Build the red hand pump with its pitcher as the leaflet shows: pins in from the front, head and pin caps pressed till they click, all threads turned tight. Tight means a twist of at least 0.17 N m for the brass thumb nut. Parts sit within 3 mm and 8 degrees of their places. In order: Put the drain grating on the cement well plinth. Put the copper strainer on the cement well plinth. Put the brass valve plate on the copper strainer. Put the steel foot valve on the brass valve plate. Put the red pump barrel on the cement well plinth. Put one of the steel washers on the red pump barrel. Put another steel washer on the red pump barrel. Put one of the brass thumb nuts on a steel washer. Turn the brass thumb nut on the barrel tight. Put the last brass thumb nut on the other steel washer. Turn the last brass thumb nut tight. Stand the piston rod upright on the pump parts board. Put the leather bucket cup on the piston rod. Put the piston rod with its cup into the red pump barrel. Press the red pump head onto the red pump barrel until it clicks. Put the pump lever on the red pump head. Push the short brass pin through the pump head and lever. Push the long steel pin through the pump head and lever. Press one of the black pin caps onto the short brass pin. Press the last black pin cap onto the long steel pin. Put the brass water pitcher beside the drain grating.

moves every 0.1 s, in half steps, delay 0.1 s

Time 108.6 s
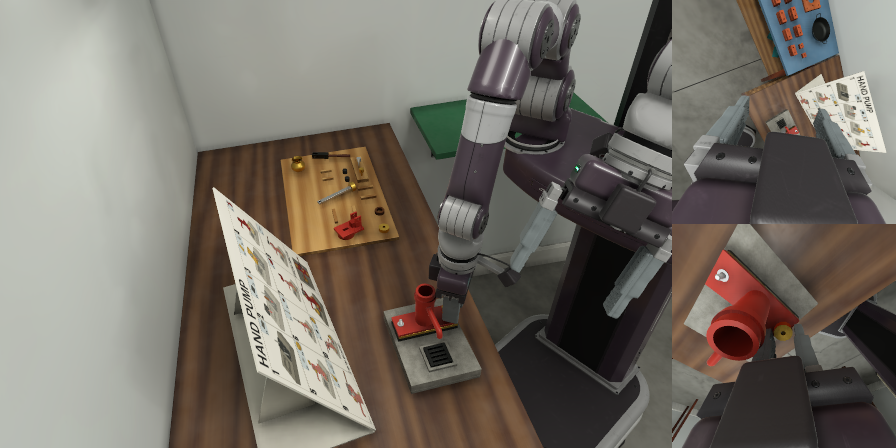C541 R538689401500600500529500596029e558571429 L552606338458587472413471540094e632541392

R499498510500388500500
R498498508500388500500
R496498509500388500500
R495498508500388500500
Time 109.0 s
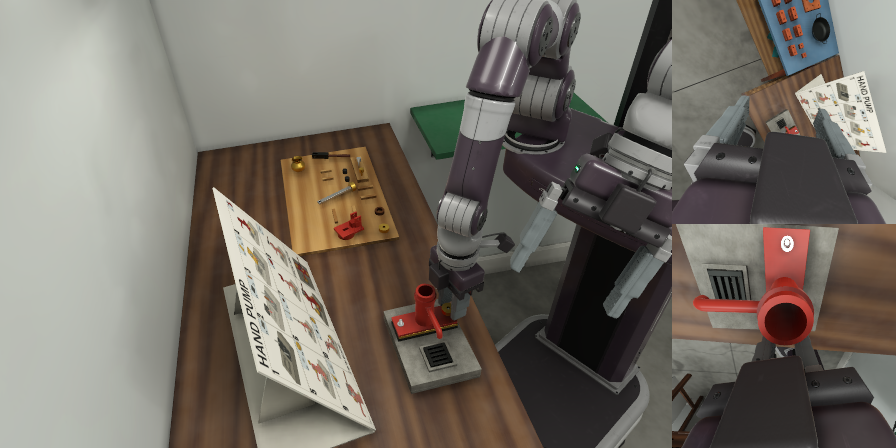C541 R538689402500600500449500586029e558571430 L552606339458587472413471540094e632541392

R494500506501394502471
R497500502501434502500
R499498503500476500500
hold
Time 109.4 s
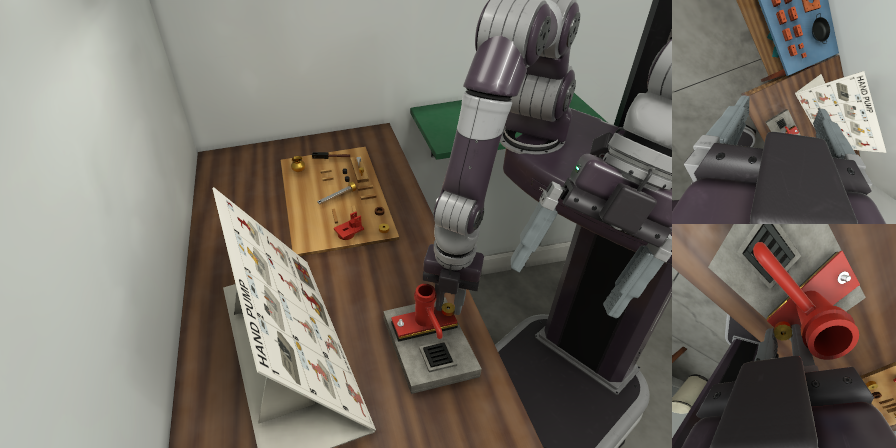C541 R537689403500600500406500535023e557571431 L552605339458587472413471540094e632541392

R501498502500508500500
R504500500500548500500
R506500499500588500500
R507500496500608500500
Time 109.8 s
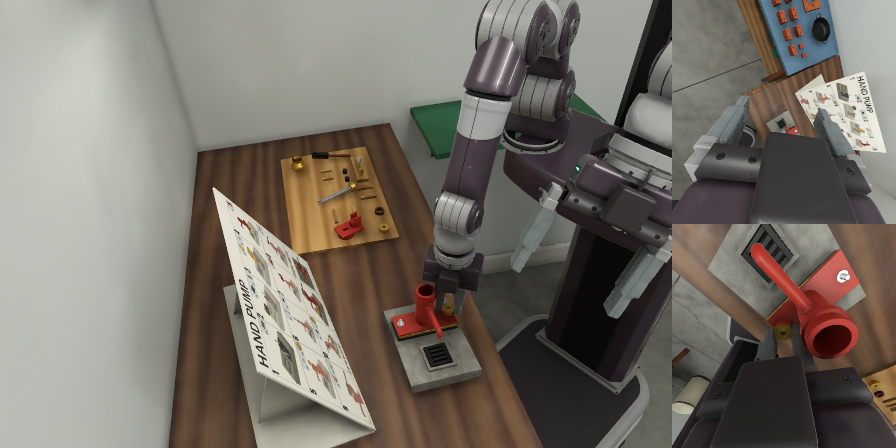C541 R537689403500600500410500544023e557571431 L552605338458587472413471540094e632541392

R506500494500612500500
R505500492498612501500
R503500493497612499500
R500500493497612499500
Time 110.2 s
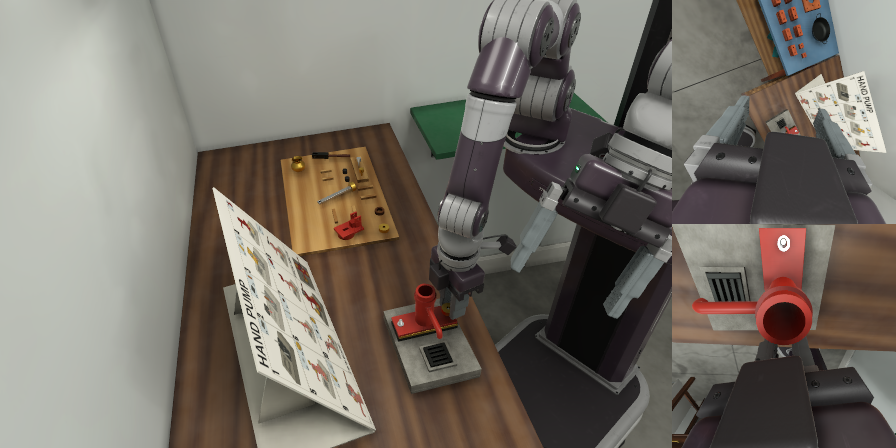C541 R538689402500600501461499592023e558571430 L552606338458587472413471540094e632541392

R500500493500612500500
R499500494498614501500
R497500495498606501510
R498498497498566501506
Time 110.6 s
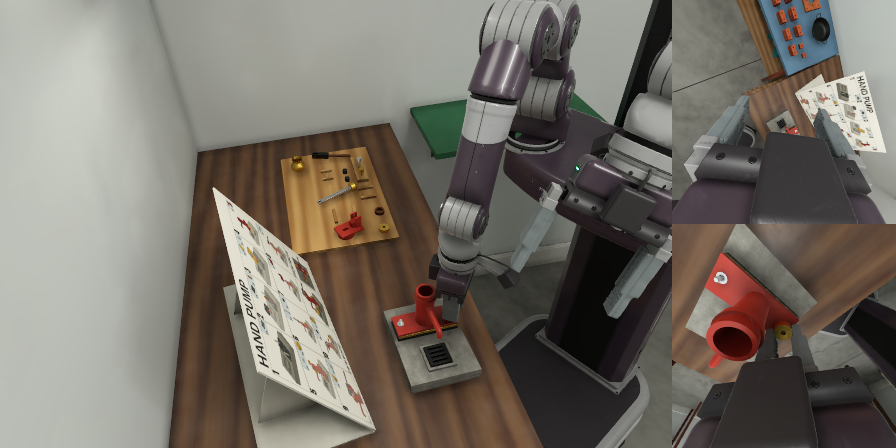C541 R538689400500600501542499591023e558572429 L552606338458587472413471540094e632541392

R500498500498524501500
hold
hold
hold
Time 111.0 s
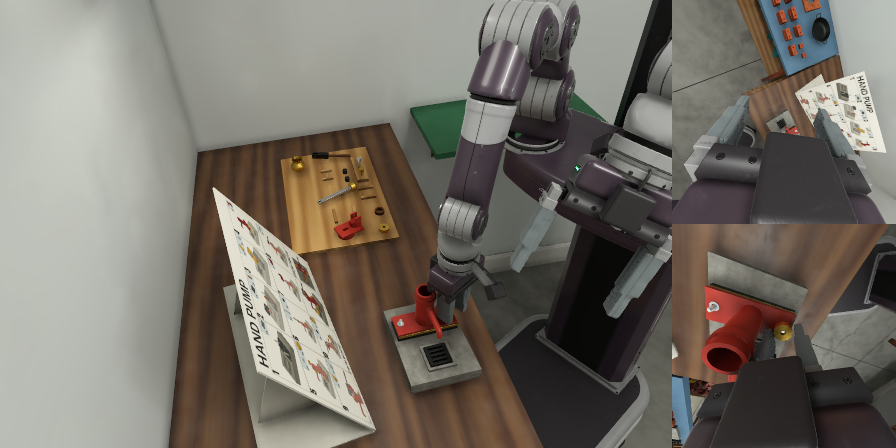C541 R537689400500600500575500566029e558572429 L552606339458587472413471540094e632541392

R502498503500452500500
R504498507500406500500
R505500509500388500500
R503498510500388500500
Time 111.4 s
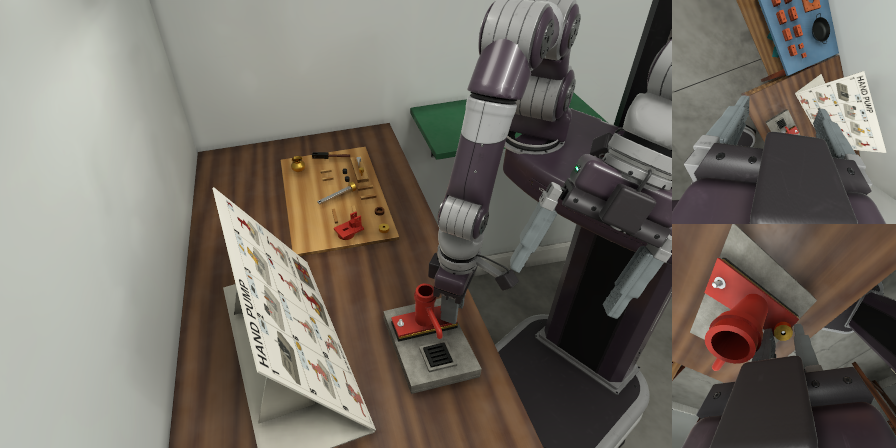C541 R538689400500600500539500592029e558572429 L551606338458587472413471540094e632541392

R501498509500388500500
R501498509500388500500
R499500510500388500500
R496498509500388500500
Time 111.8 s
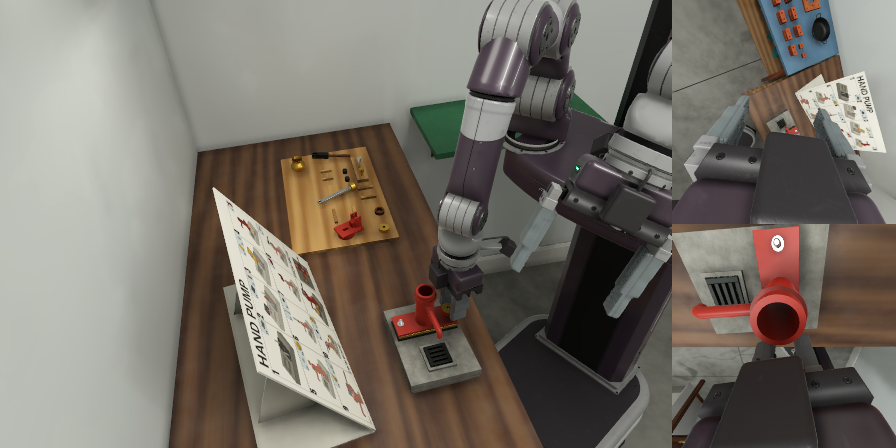C541 R538689402500600500458500591029e558571430 L552605339458587472413471540094e632541392

R495498508501388502500
R494498506501394502471
R497498502500434500500
R498498501500476500500
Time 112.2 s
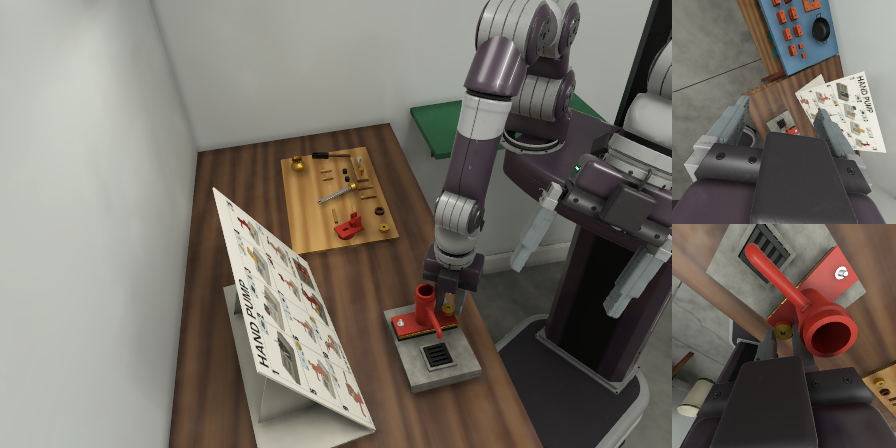C541 R537689403500600500406500535024e557571431 L552605339458587472413471540094e632541392

hold
R502498499500508500500
R503498498500548500500
R507498496500588500500
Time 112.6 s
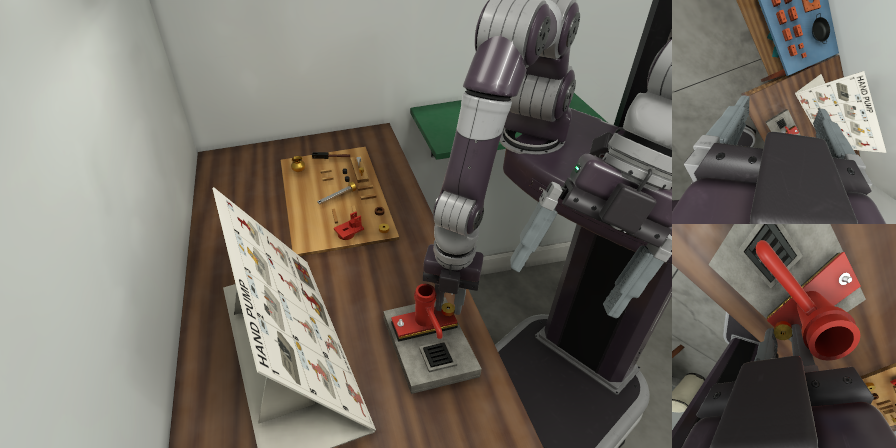C541 R537689403500600500407500537024e557571431 L552605339458587472413471540094e632541392

R507498496500608500500
R506498494500614500500
R503498493500614500500
R502500492498612501500
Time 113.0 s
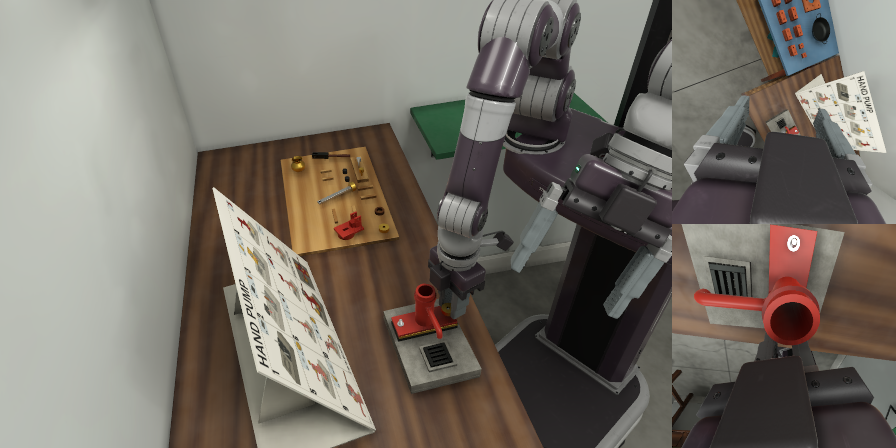C541 R538689402500600500452500588024e558571430 L552606338458587472413471540094e632541392

R500498493498612501500
R499498494498612501500
R497498495498612501500
R497498495498606501510
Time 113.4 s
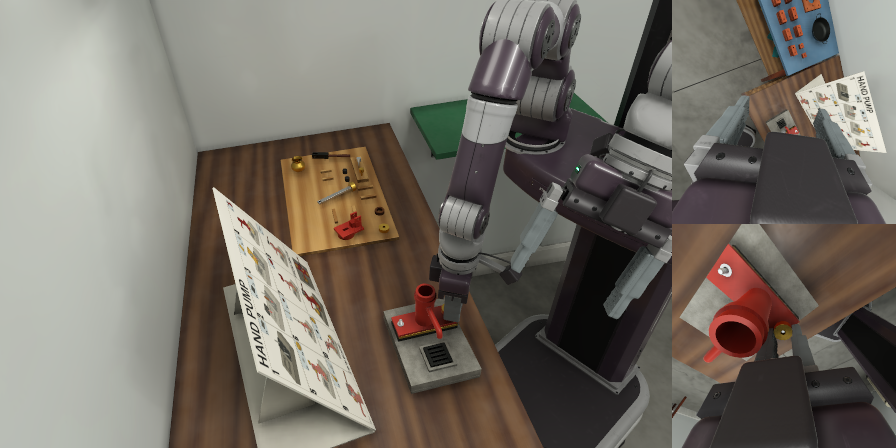C541 R538690400500600501542500591024e558572429 L552606338458587473413471540094e632541392

R496498498498566501505
R498498501498524501500
R501500502
hold
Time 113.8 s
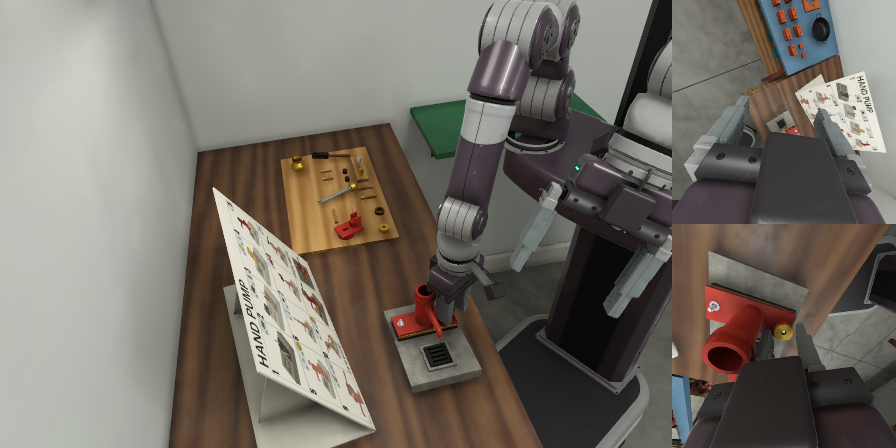C541 R537689399500600500575500566034e558572429 L552605339458587472413471540094e632541392

hold
hold
hold
R502498503500492500500
